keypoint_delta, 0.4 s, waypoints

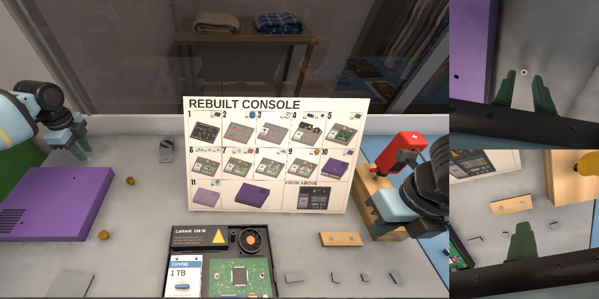R 310 409 156, 0 100 0, 100 0 2, 0. L -447 482 428, 0 100 0, 0 0 100, 27. Base. Head 0 48. Camera 521, 0 74 68, 100 0 0

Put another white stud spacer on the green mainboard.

R500500500496500500505500500 L501526500497499501497499501 B500500500
